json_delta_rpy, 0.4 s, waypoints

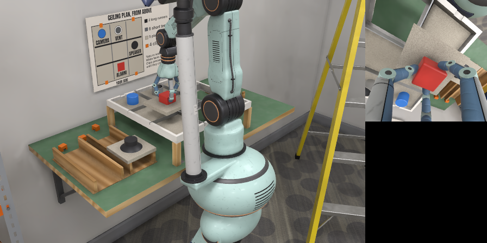R 303 -19 232, 0 1 -100, -3 100 1, 49, tips 0 -25 145, 32 18 146, -31 18 146. Base. Camera -815 957 891, 64 -61 -47, -69 -73 0

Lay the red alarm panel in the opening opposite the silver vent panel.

{"arm": {"position": {"x": -54.1, "y": -121.6, "z": 0.8}, "rotation": {"roll": -0.3, "pitch": 0.1, "yaw": -1.0}, "grip": 0.24, "thumb": {"thumb_x": 0.0, "thumb_y": 27.7, "thumb_z": -14.9}, "index": {"index_x": -41.5, "index_y": -20.6, "index_z": -24.0}, "middle": {"middle_x": 41.0, "middle_y": -20.0, "middle_z": -24.0}}}
